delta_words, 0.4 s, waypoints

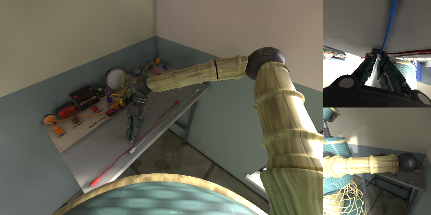R -135 537 322, -21 57 -80, 97 0 -25, 11. Base. Camera 567, 0 73 68, 100 0 0

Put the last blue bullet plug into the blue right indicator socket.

R left 16 up 122 away 71 tipaway 22 ccw 6 tipright 5 close 11 B500500500
